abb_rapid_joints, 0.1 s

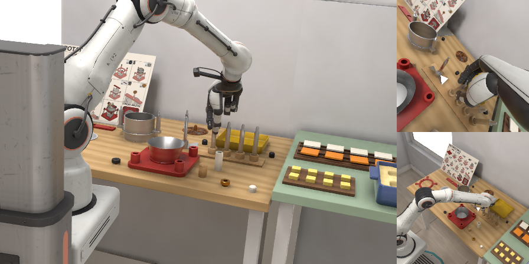R joints 33 34 85 28 50 -87, 695 -277 104, 0 0 -100, 97 26 0, 24, tips 22 45 176, 33 90 178, 9 91 178, -14 57 92, -30 56 83. Torso joints 486. Base. Camera -944 -441 596, 95 13 -30, 16 -98 8
MoveAbsJ [33.0,33.9,84.5,28.1,49.9,-87.3], vmax, fine, tool0;
g_MoveTo 24.2;
Set_thumb [21.5,45.0,175.7];
Set_index [33.2,90.3,177.6];
Set_middle [8.9,90.7,177.6];
Set_ring [-14.0,56.9,92.2];
Set_little [-30.3,55.7,83.2];
Set_torso [485.7];
Set_base [0.0,0.0,0.0];

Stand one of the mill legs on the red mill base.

MoveAbsJ [33.1,33.9,84.6,28.2,49.8,-87.3], vmax, fine, tool0;
g_MoveTo 28.2;
Set_thumb [21.5,41.7,176.1];
Set_index [33.8,92.5,177.8];
Set_middle [8.8,91.3,178.5];
Set_ring [-13.9,57.0,94.1];
Set_little [-30.3,55.7,85.1];
